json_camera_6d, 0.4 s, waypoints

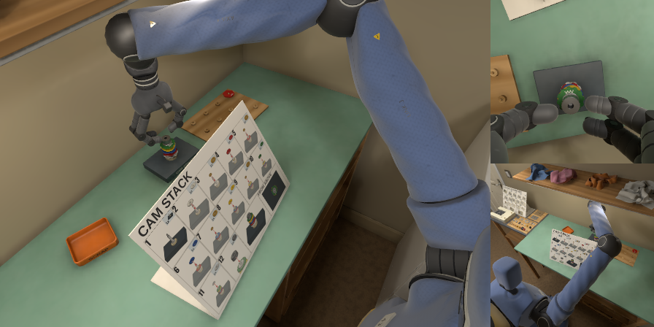R -241 -85 904, 3 66 75, -76 51 -41, 31, tips 0 -29 158, 15 25 160, -15 25 160. Base. Camera 738, -3 -66 -75
{"arm": {"position": [-0.241, -0.085, 0.904], "rotation": [0.653, 0.554, -0.517, -0.757, 0.506, -0.413], "gripper": 0.031, "thumb": [0.000, -0.029, 0.158], "index": [0.015, 0.025, 0.160], "middle": [-0.015, 0.025, 0.160]}, "base": [0.000, 0.000, 0.000]}

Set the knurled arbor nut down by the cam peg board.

{"arm": {"position": [-0.237, -0.074, 0.922], "rotation": [0.591, 0.592, -0.548, -0.806, 0.463, -0.369], "gripper": 0.023, "thumb": [0.000, -0.023, 0.156], "index": [0.015, 0.019, 0.158], "middle": [-0.015, 0.019, 0.158]}, "base": [0.000, 0.000, 0.000]}
